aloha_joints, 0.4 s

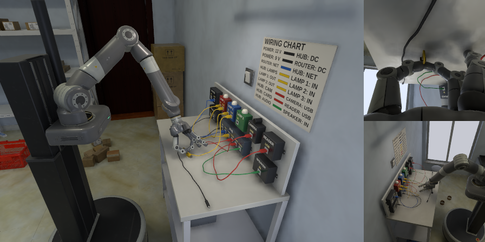R joints -51 51 -36 118 -16 14 6, 576 48 23, 31 -39 -87, 85 53 6, 0, tips 0 -12 159, 30 101 173, 0 6 161, -30 107 171. Torso joints 780. Camera 507 -860 671, 4 89 -45, 100 -4 -1
[-0.894, 0.884, -0.625, 2.060, -0.283, 0.237, 0.103, 0.00, 0.000, -0.012, 0.159, 0.030, 0.101, 0.173, 0.000, 0.006, 0.161, -0.030, 0.107, 0.171, 0.780]

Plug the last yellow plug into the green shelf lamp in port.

[-0.896, 0.898, -0.623, 2.046, -0.286, 0.266, 0.099, 0.15, 0.000, -0.025, 0.158, 0.030, 0.123, 0.157, 0.000, 0.023, 0.160, -0.030, 0.125, 0.156, 0.780]
